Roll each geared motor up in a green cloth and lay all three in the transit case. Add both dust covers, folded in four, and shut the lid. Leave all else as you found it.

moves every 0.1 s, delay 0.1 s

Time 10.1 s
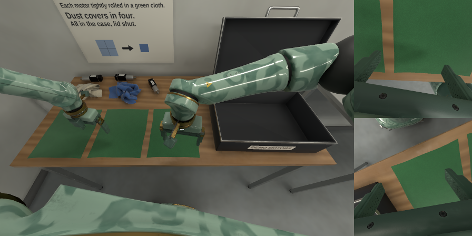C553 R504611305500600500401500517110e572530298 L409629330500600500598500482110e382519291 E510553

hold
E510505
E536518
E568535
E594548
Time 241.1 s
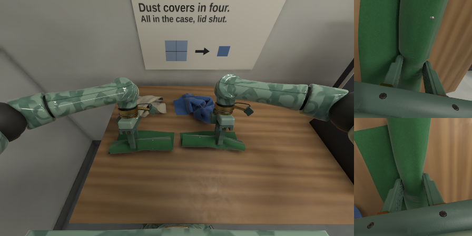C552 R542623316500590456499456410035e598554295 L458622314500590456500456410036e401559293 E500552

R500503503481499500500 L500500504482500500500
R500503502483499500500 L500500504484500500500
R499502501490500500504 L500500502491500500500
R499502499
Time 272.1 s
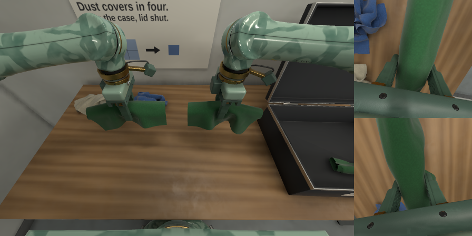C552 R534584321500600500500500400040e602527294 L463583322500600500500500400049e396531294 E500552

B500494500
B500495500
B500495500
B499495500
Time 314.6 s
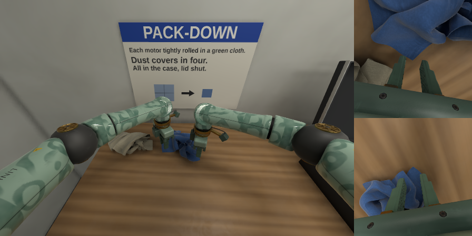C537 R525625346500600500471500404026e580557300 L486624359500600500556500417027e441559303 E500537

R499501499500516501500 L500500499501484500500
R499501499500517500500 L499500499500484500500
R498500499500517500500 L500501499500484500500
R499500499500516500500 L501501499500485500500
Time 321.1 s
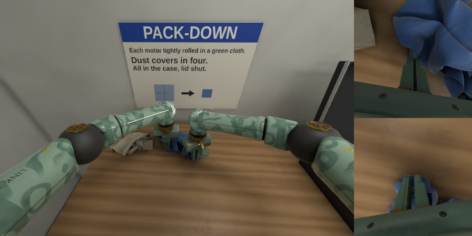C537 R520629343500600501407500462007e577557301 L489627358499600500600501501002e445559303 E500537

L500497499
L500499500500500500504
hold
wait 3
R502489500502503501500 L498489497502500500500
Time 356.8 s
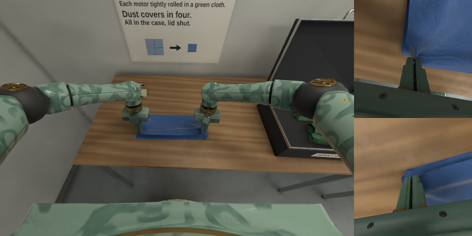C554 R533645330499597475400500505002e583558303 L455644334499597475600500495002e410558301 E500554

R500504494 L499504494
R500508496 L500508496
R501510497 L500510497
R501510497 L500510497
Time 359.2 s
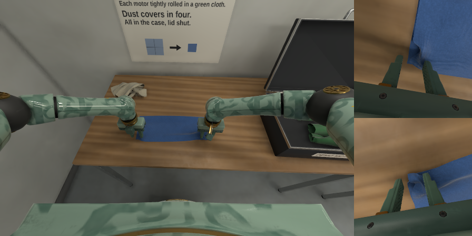C554 R537652327499600496400499505036e591560300 L450651331500600496600500494037e401560296 E500554

R501481499503500499500 L499480500503500500500
R501476501 L498476502502500500500
R502471502500500500500 L497471504
R502468503 L497468505
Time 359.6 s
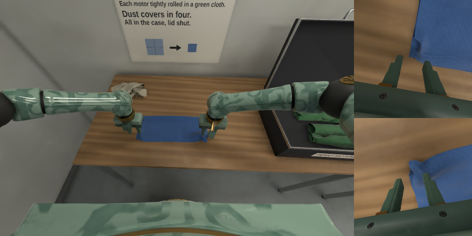C554 R537643328500600500400500505036e594553300 L449642332500600500600500494037e397555295 E500554

R501470502 L498470505
R501480501 L499481503
hold
L500499500
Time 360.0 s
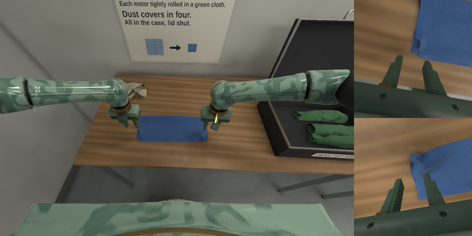C554 R538633329500600500400500505036e597546300 L448632333500600500600500494037e394549295 E500554

hold
hold
hold
R499501501500492500500 L500503501
R499502503501484500500 L501505503500500499500
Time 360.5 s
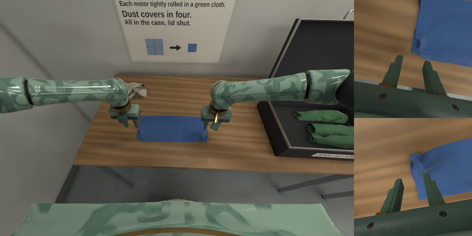C554 R538633329500600500400500505036e597546300 L449632333500600500600500494037e394548295 E500554

R500503503501480500500 L502506505500499499500
R500503503500480500500 L501507505500499499500
R500503503500480500500 L501507504
R500503503501480501500 L501506504501500499500
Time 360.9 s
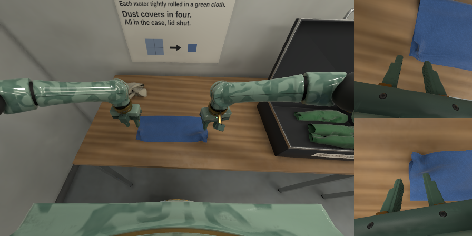C554 R538634330499600500402500479036e597548300 L449634335501600500600499495037e396550295 E500554

R500503503501481501500 L502506505501499499500
R500503503501481500500 L502506505500499499500
R500503503501480500500 L501506504
R499503503500480500500 L501506505500500499500
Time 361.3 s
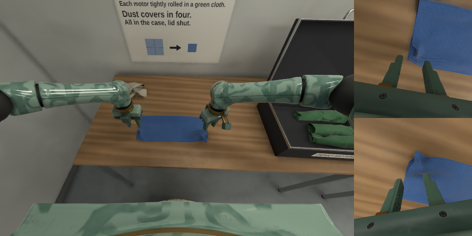C554 R538635332498600501413499451036e597550300 L450637337503600500600497496037e397552296 E500554

R499502503500481500500 L502506505
R500502503501481500500 L502506504501499499500
R500503503501481501500 L501506504
R500503502501481501500 L501506505500499499500
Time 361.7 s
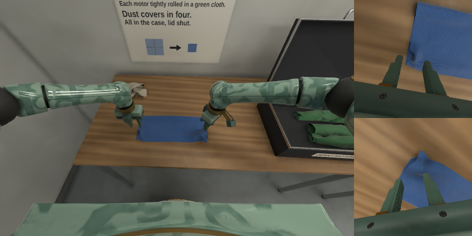C554 R538637333498600501431499428036e596552299 L450640339504600500600496497037e399554296 E500554

R500503502501481500500 L501506505
R500503503501480500500 L501507504500499499497
R499503503500480500500 L501507504500499499497
R500502503500481500500e497501501 L501506505
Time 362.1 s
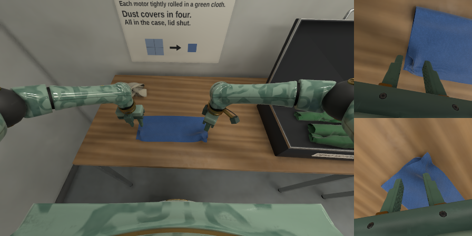C554 R538638334497600501455499411036e596554299 L451643342505600500600495498034e401557297 E500554

R500502503501481500500 L502505505501500499500
R500503503501481501500 L502506504
R500503502501480501500 L501507504500499499500
R500503503501480500500 L501506505500499499500
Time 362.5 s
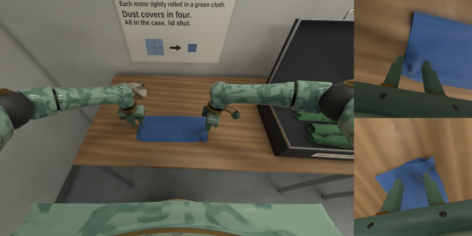C554 R537640336496600500482500402036e595555299 L451646344506600500600494498034e403559297 E500554

R500503503501481500500 L501506505
R499504502501482500500 L501506504500500499500
R500504502501481500500
R500503503501481500500
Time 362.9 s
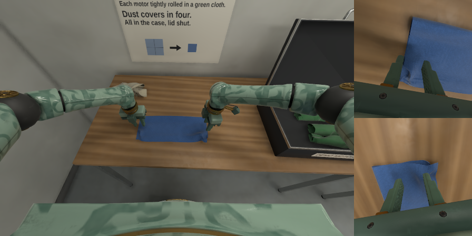C554 R537641337495600500511501401036e594557299 L452649346508600500600492499034e405561298 E500554

R499503503502481501500
R499504503502481501500
R500504502501481500500
R500503502501481500500
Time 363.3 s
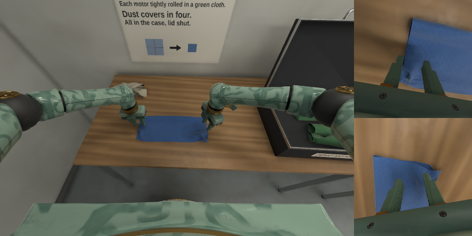C554 R537643338494600501539503408036e594559299 L452649346508600500600492499034e405561298 E500554

R500503503502482500500
R500504503502482500500
R500504502501481500500e498501501
R500504502501481501500
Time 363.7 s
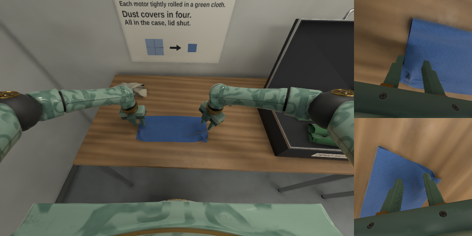C554 R537645340494600501563504422036e593561298 L452649346508600500600492499034e405561298 E500554

R500503503501481501500
R500504502502481500500
R499504502502481500500
R499503503501481500500
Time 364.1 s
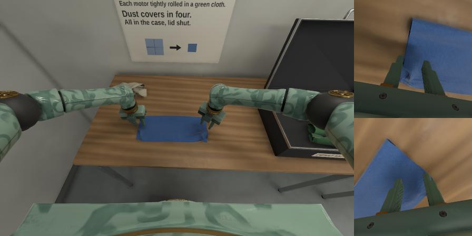C554 R537647341493600501582506443036e592562298 L452649346508600500600492499034e405561298 E500554

R500503503501481500500
R500504502501481501500
R500504502502482501500
R500503502502482500497
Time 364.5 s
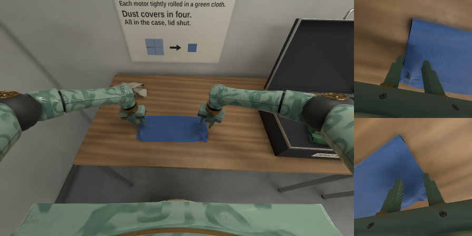C554 R537648342493600500595507469036e591564298 L452649346508600500600492499034e405561298 E500554

R500503502501481500500
R500504502501482500500
R500502501501489500500
hold
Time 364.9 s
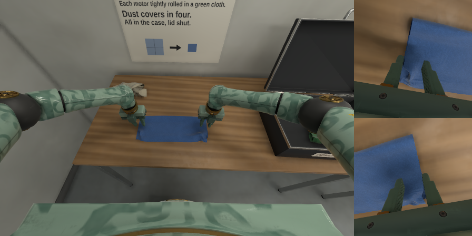C554 R537650343492600500600508497033e590566298 L452649346508600500600492499034e405561298 E500554

R500499500
hold
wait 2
R500503500 L501503500
R500506500 L501507500
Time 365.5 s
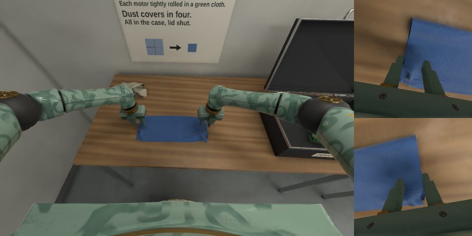C554 R537650343492600500600508500033e589566298 L452649346508600500600492499034e405561298 E500554

R500508500 L500508499
R500507500 L500507499501499500500
R501507499 L500508499
R501507499 L500507500
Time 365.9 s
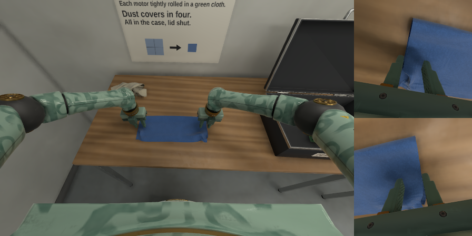C554 R537654344492600500600508500033e588568298 L452652346508600500600492500034e406563298 E500554

L501504500
R500501500501500501500
hold
R500500500500500500500
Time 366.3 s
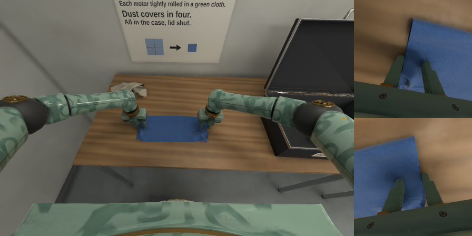C554 R537655343491600500600509500033e588569297 L452654346508600500600492500034e407564297 E500554

hold
R500499500
hold
hold
R500500499
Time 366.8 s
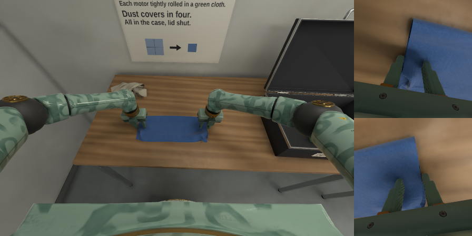C554 R537655344492600500600508500033e588569297 L452654346508600501600492500034e407564297 E500554

R500501499 L500501500
R500502500 L500502500
R500502500 L500503499
R499502499 L500503499
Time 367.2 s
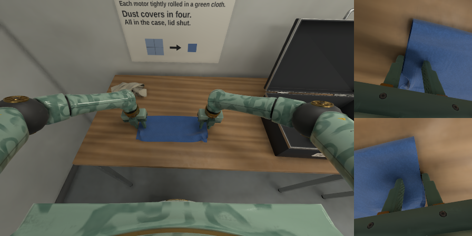C554 R537656344492600500600508500033e588569297 L452655346508600501600492500034e407565297 E500554

R499503499
R499503500500500500497 L501502499500500500497
R498503500
R496502500500500501496 L502502499500500500496
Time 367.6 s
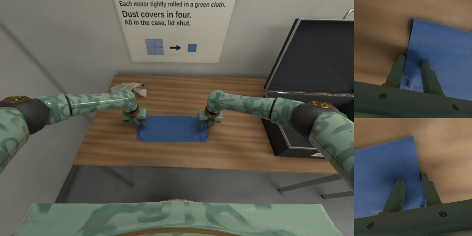C554 R537657344492600500600508500031e587570297 L452655346508600501600492500031e407565298 E500554

L503502500
R495501500500500501495 L503502500499501500496
R494501500
R496501500501500501496 L503502499500500499496
